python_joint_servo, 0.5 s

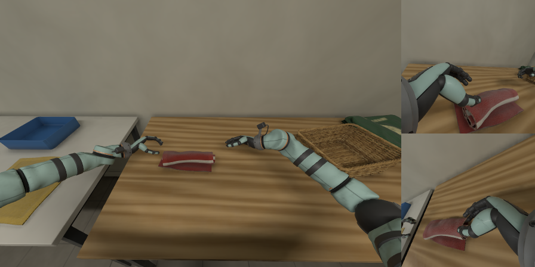R joints 51 49 -36 83 -97 53 -132, 611 -127 118, -12 95 -29, 88 -4 -48, 23, tips 12 21 105, 18 57 105, 3 57 106. L joints 63 67 -73 82 4 27 123, 603 189 105, -1 -89 -46, -98 10 -18, 38, tips 13 -14 105, 18 -65 105, 3 -64 105. Torso joints 211. Base. Head 0 30. Camera 172 0 543, 77 0 -64, 0 -100 0
right.servo_j([0.897, 0.858, -0.622, 1.442, -1.693, 0.918, -2.300])
right.gripper.move(0.023)
right.move_thumb(0.012, 0.021, 0.105)
right.move_index(0.018, 0.057, 0.105)
right.move_middle(0.003, 0.057, 0.106)
left.servo_j([1.101, 1.168, -1.276, 1.438, 0.066, 0.474, 2.147])
left.gripper.move(0.038)
left.move_thumb(0.013, -0.014, 0.105)
left.move_index(0.018, -0.065, 0.105)
left.move_middle(0.003, -0.064, 0.105)
torso.move(0.211)
base.move(0.000, 0.000, 0.000)
head.move(-0.001, 0.523)

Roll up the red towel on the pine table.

right.servo_j([0.963, 0.873, -0.759, 1.449, -1.302, 0.797, -1.573])
right.gripper.move(0.024)
left.servo_j([1.101, 1.167, -1.276, 1.437, 0.066, 0.475, 2.146])
left.gripper.move(0.039)
left.move_thumb(0.013, -0.013, 0.105)
left.move_index(0.018, -0.064, 0.105)
left.move_middle(0.003, -0.065, 0.105)
head.move(-0.001, 0.525)
